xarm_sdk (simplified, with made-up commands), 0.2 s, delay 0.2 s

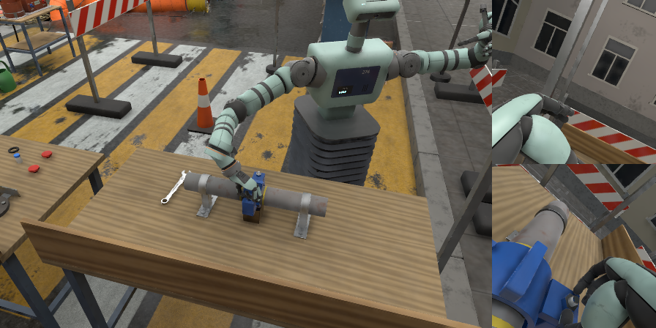R 494 -532 942, 2 3 -100, 70 71 4, 13, tips 14 21 90, 14 58 92, 5 36 62. L 376 226 1350, 10 -95 -28, -99 -8 -10, 81, tips 13 10 103, 18 -89 104, 3 -89 105. Base. Camera 1329 -729 1760, -77 17 -61, 21 98 0
right.set_servo_cartesian([493.9, -531.6, 941.7, 177.7, -0.4, 135.7])
right.set_gripper_position(142)
right.move_thumb(14.3, 21.3, 90.0)
right.move_index(14.0, 58.2, 91.8)
right.move_middle(5.2, 36.4, 61.8)
left.set_servo_cartesian([376.1, 226.4, 1350.4, -161.3, -72.5, -103.3])
left.set_gripper_position(850)
left.move_thumb(12.7, 10.3, 103.3)
left.move_index(17.8, -89.0, 104.3)
left.move_middle(3.4, -89.5, 105.3)
base.move(0.0, 0.0, 0.0)

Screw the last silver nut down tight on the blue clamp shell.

right.set_servo_cartesian([494.2, -530.9, 942.0, 178.1, -0.3, 148.1])
right.set_gripper_position(139)
right.move_thumb(14.4, 21.2, 89.9)
right.move_index(13.7, 58.2, 91.7)
right.move_middle(5.2, 36.5, 62.0)
left.set_servo_cartesian([376.0, 226.7, 1350.3, -161.3, -72.6, -103.3])
base.move(-0.1, -0.1, 0.0)
